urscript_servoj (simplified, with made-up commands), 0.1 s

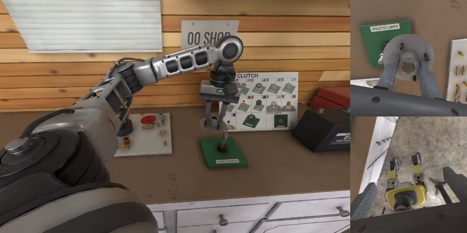R joints 137 27 -85 87 -46 116 -108, 326 -103 433, 0 0 -100, 0 -100 0, 110. L joints 95 55 -77 101 96 -106 -99, 438 269 196, 0 0 -100, -56 83 0, 33. Torso joints 450. Base. Head 50 33. Camera 98 68 443, 54 64 -54, 77 -64 0
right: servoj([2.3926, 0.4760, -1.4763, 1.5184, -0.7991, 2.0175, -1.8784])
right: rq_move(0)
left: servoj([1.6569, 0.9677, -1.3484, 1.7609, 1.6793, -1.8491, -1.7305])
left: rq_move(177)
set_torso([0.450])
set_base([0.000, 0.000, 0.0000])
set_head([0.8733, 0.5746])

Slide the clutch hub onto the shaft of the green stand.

right: servoj([2.3919, 0.4773, -1.4763, 1.5192, -0.7993, 2.0173, -1.8788])
left: servoj([1.6562, 0.9524, -1.3465, 1.7424, 1.6750, -1.8519, -1.7691])
left: rq_move(255)
set_base([0.000, 0.000, 0.0002])
